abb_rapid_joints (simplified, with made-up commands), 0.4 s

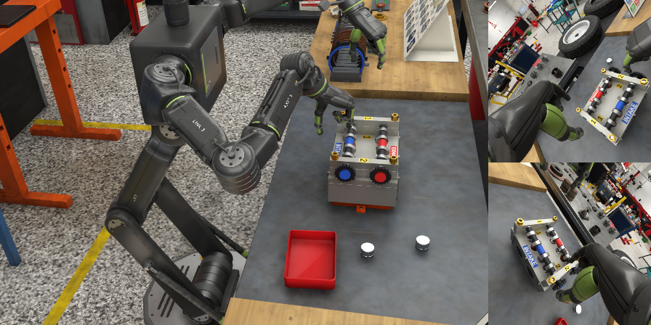R joints 71 44 -58 123 63 -85 40, 448 -107 249, 0 0 -100, 87 50 0, 44, tips 15 6 125, 16 86 126, 6 43 74, -10 40 66, -21 39 60. L joints 99 39 -77 103 79 -78 39, 513 96 337, -1 0 -100, -89 45 1, 44, tips 15 -6 125, 16 -86 126, 6 -44 75, -10 -40 66, -21 -39 60. Torso joints 463. Base. Camera 560 -1371 1026, -23 79 -57, 97 22 -7
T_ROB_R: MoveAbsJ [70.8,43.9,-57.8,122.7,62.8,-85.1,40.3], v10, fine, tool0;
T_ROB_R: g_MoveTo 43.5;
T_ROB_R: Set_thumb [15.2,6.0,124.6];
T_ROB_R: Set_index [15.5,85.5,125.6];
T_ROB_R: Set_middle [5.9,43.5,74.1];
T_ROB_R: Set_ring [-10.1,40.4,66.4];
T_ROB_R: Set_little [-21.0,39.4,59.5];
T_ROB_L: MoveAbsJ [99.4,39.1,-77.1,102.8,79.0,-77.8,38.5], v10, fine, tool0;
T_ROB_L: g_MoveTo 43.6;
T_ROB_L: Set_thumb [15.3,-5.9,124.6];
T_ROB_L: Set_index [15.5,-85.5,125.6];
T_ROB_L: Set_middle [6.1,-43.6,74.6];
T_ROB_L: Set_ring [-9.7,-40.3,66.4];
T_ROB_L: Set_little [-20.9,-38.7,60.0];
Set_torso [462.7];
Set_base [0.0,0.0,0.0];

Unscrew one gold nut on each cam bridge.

T_ROB_R: MoveAbsJ [66.9,44.9,-59.9,123.7,58.1,-82.3,40.9], v100, fine, tool0;
T_ROB_R: g_MoveTo 19.6;
T_ROB_R: Set_thumb [15.2,22.7,124.5];
T_ROB_R: Set_index [15.5,69.9,125.5];
T_ROB_R: Set_middle [5.9,43.5,74.0];
T_ROB_R: Set_ring [-10.2,40.6,66.6];
T_ROB_R: Set_little [-20.7,39.3,59.5];
T_ROB_L: MoveAbsJ [88.0,35.7,-73.8,80.7,100.0,-70.0,-23.2], v300, fine, tool0;
T_ROB_L: g_MoveTo 19.7;
T_ROB_L: Set_thumb [15.3,-22.7,124.5];
T_ROB_L: Set_index [15.5,-69.9,125.5];
T_ROB_L: Set_middle [6.1,-43.6,73.9];
T_ROB_L: Set_ring [-9.7,-40.4,66.2];
T_ROB_L: Set_little [-20.7,-38.6,59.9];
Set_torso [460.3];
Set_base [0.1,-0.2,0.0];
